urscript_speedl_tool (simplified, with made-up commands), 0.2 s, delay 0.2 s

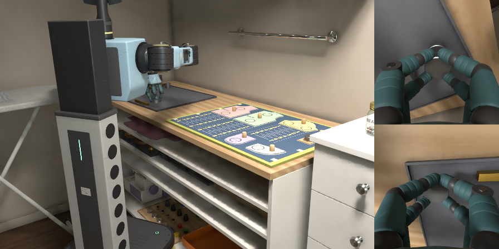R -183 456 1860, 6 100 -8, -57 10 82, 0, tips 21 -2 126, 19 9 129, -19 15 130, -19 -17 131. L -392 448 2149, -1 99 10, -100 0 -7, 3, tips 20 9 128, 19 -10 130, -19 -14 130, -19 16 131. Base. Camera 506, -1 31 95, 100 4 0

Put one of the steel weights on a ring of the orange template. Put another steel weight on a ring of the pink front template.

right: speedl(in_tool([-0.134, -0.200, 0.010, 0.00, 0.00, 0.00]), a=5)
right: rq_move(255)
right: set_thumb([0.000, 0.017, -0.014])
right: set_index([0.000, -0.023, -0.028])
right: set_middle([0.000, -0.023, -0.027])
right: set_ring([0.000, 0.024, -0.030])
left: speedl(in_tool([0.161, -0.177, -0.025, 0.00, 0.00, 0.00]), a=5)
left: rq_move(254)
left: set_thumb([0.002, -0.007, -0.002])
left: set_index([0.000, 0.007, -0.008])
left: set_middle([0.000, 0.008, -0.010])
left: set_ring([0.000, -0.007, -0.010])
set_base([0.000, 0.000, 0.00])
